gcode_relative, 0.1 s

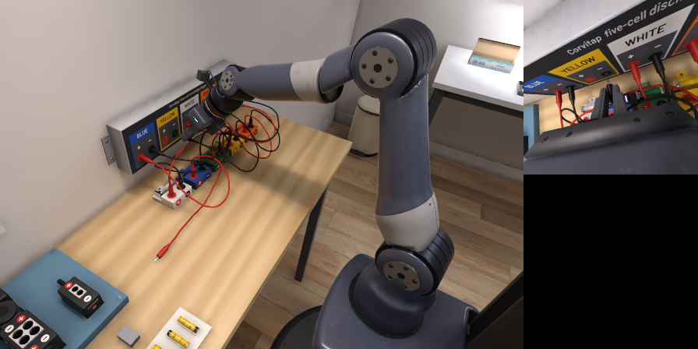R 650 -48 122, 61 15 -78, 3 -99 -16, 10. Base. Camera 146 486 625, 35 -67 -66, -86 -51 7

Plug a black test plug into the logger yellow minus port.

G91 G1 X2.8 Y0.1 Z-0.2 A0.0 B0.0 C0.0 S0.3
